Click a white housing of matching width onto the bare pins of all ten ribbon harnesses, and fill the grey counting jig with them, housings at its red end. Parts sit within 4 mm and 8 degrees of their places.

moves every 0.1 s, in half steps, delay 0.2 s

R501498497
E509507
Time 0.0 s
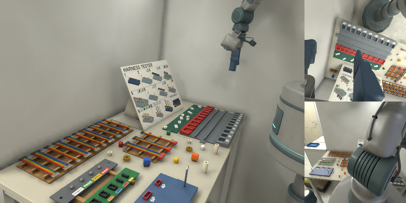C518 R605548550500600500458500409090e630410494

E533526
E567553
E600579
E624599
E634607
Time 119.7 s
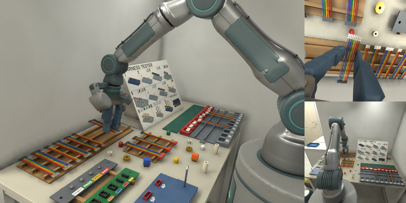C518 R467601462492599493438489422029e538479437

R620488525504564501500
R620490529504568501500
R617492535506574499500
R617494542505578498500
R615494550507582498500
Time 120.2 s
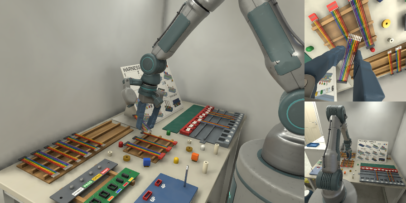C518 R499598469488599502405489471029e558463436

R611496557506586497500
R609496564508590496500
R607498569507594493500
R604498572506596493500
R602500574507596491500
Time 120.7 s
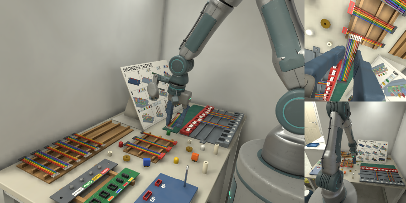C518 R529597483495599513412490547029e572456438

R600500575505594490500
R601502575505594491500
R601504573503594490500
R603506570501592490500
R602510565501586490500
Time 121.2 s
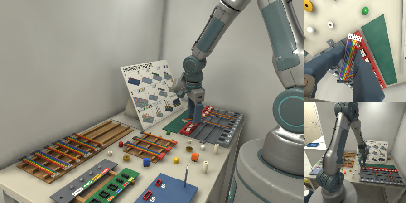C518 R556598502513598511480492598029e579458448

R591522552500574492500
R574534539501558494500
R543540522501532496500
R514536507501510497500
R500522500
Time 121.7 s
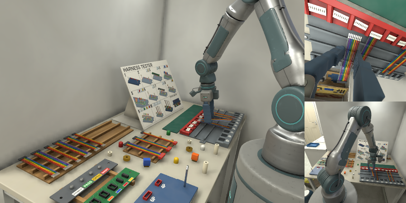C518 R579605516522597497545492589029e585464464

hold
hold
hold
hold
hold
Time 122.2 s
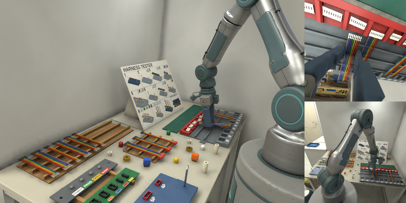C518 R579609516523597497546492588029e584468468

hold
R498498496
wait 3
R496500500501498497500
R490502503502496495500
R487502504
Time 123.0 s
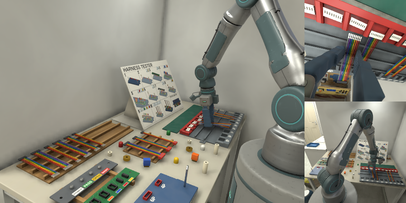C518 R579609516523597497546492588029e584468468

R488502503
R491500504
R493498503
R490496502
R488498503
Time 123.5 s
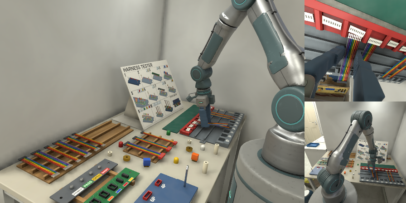C518 R576610518525597498544490589029e581470469

R490498502
R493498503
R495500503506500508500
R496502500509500516500
hold
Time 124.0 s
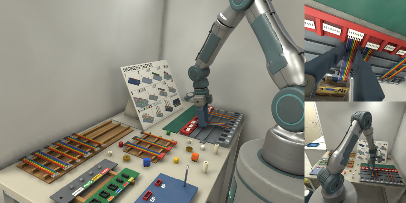C518 R573610519525597499544490589029e580471470

R499498498502500505500
hold
R502498499500500500500
hold
R497498499
R492498502
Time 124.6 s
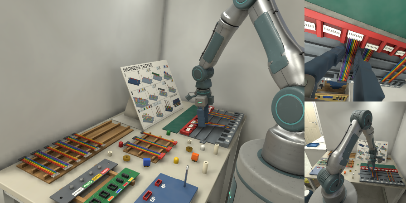C518 R573611519518598502545490589029e582469468

R490498502
R487498506501500502500
R485498507
R484496509
R485496509503500503500
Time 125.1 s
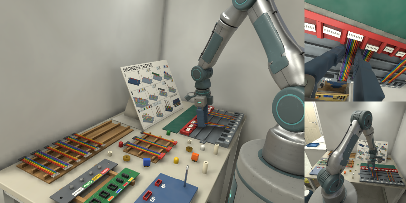C518 R572611519518598501545490589029e581470469

R486496509
R496496502
R507496497
R515494493506500508500
R517496490507500515500
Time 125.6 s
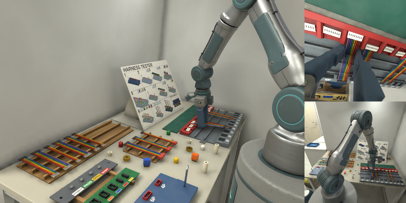C518 R572611519518598502545490589029e581470469

R515496489508500518500
R509498491510500517500
R505500496507500510500
R503498497502500504500
hold
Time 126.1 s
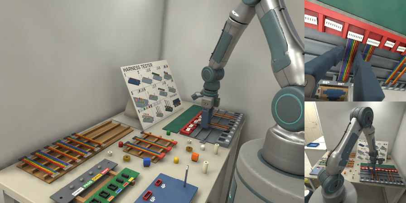C518 R575611518505599510547489588029e587465466

hold
R502498499
R502500499500500500510
R502500499500500500503
R502496499
R498480496500496500500
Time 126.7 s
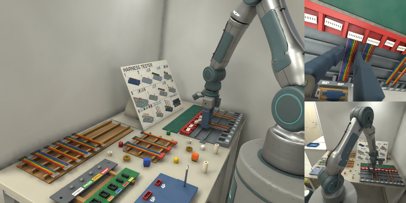C518 R575611518505599510547489588029e588465466

R487464491500490500500
R453460473500466500500
R419468456500442500488
R398478442500426500500
R391484439500420500500
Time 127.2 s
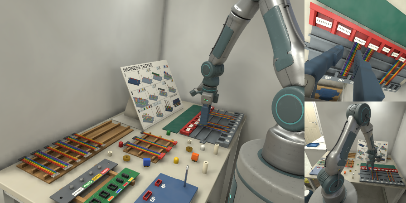C518 R569605515503599510530489595028e588462461

R389488438500418500500
R388490439498418502500
R386492438498418501500
R386494437499416502500
R386496437499416502500
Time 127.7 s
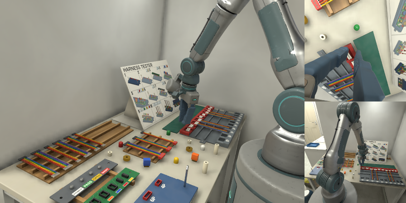C518 R539602500496599510459489590020e577460451

R386496439497418503500
R386498438497418503500
R387498437499416503500
R388500438499416503500
R387500441498418500500
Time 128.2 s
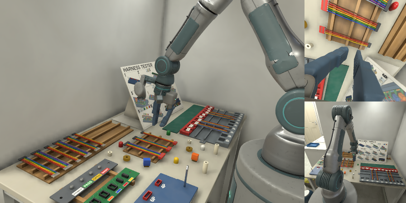C518 R509601484491599505407490536020e564463444

R387502441498418500500
R388502440498418502500
R389504438498418502500
R390506440499418502500
R391510441499420502500
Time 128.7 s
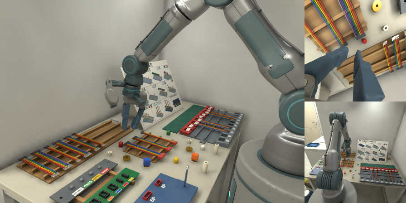C518 R478602468491600497408490462020e548471439

R399514447499426502500
R424520459499444501500
R453524474498466501500
R480516489499484503500
hold
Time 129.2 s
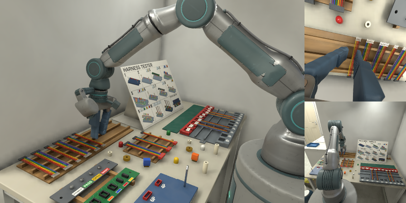C518 R453606455495600492449490415020e531487434

hold
hold
hold
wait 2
R504498503
hold
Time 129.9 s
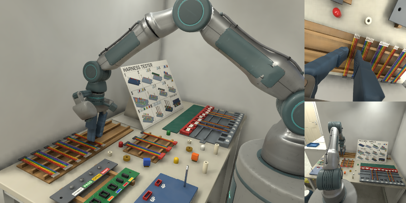C518 R451608454495599491452490413020e529489434

hold
hold
R499508498500502500500
R499518498500504500500
R499522498
R502520499
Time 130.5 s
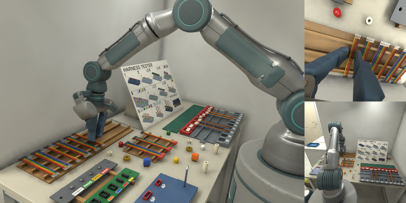C518 R451609455494599491452490413020e529490434

R502512499
R502504499500500500487
hold
hold
hold
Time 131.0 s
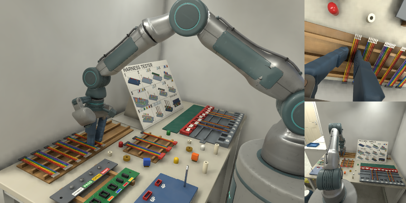C518 R451613454495599491451490414020e527493435

hold
hold
R503496501
R503478501
R507458501500504500500
R537442502501516497500
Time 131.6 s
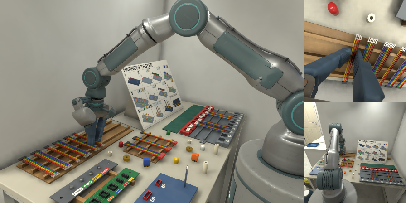C518 R451613454495599491451490414013e527493435

R572442504501532493500
R601454512503546489500
R617472523506554487500
R622484534505558488500
R620486542507560487500
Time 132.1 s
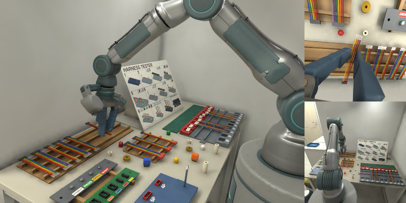C518 R464601455497600493433493426013e537479433

R618490552508560489500
R613492560510558490500
R611494568511556489500
R607494572511556490500
R604494578511556492500
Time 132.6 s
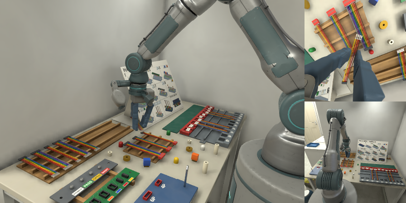C518 R495598467504600499404504472013e552467437

R601494582512554492500
R597496585513554493500
R595498586513552494500
R593498590515552494500
R591498593515552494500
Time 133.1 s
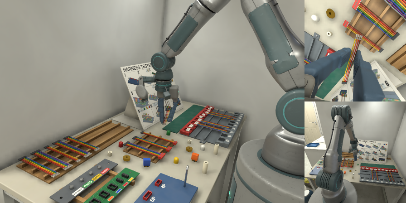C518 R523597487511599504403510523013e564463444

R589498594515550494500
R587498594517548496500
R587500595518548496500
R588500596519550496500
R585498597520550496500
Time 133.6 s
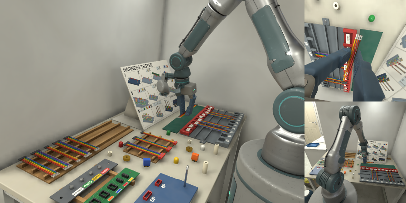C518 R547597512518598508425508565013e573464455

R586500595520548497500
R586500597518546497500
R588500596519546499500
R588500594522548499500
R587500592523548499500
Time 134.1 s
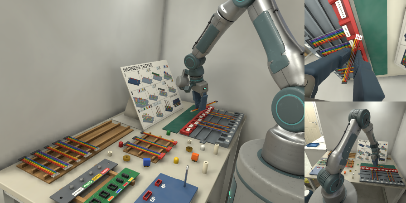C518 R570598537525596513461498592013e581468467

R589502592523548499500
R591504591522548499500
R592506589524548500500
R593508585526548502500
R585518575524542502500
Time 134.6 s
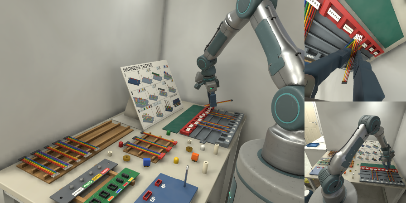C518 R593599561531593517505480598013e590477480

R573528560520534501500
R543536535512520499500
R514538512
R501524502
hold
